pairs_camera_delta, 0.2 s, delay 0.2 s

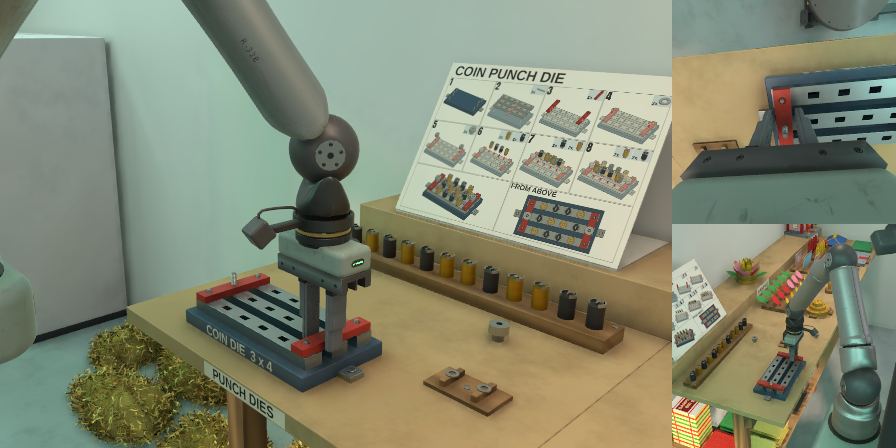R -16 131 782, -2 96 29, -68 -23 69, 30. Base. Camera 405, 1 -96 -29

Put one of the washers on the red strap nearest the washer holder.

position x=+11 y=-37 z=-14 rotation rx=+0.0 ry=+0.0 rz=-0.1 | base forward=+0 left=+0 turn_left=+0.0
